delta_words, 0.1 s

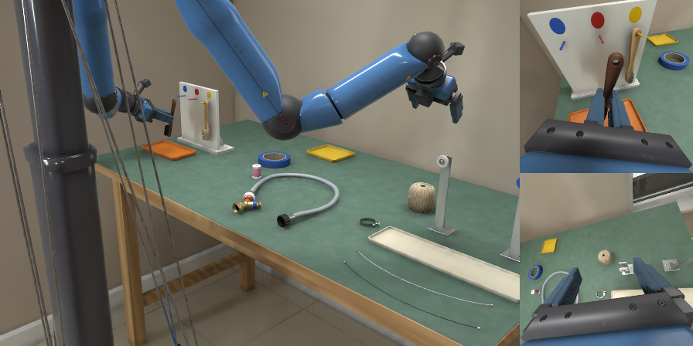R 418 329 1311, 36 70 61, 75 18 -64, 94. L -329 530 1979, 74 45 50, 44 23 -87, 13. Base. Camera 666, 0 35 94, 100 0 0

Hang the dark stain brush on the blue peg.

R right 0 L up 3 away 33 tipnear 6 ccw 10 tipright 6 close 13 B500500500
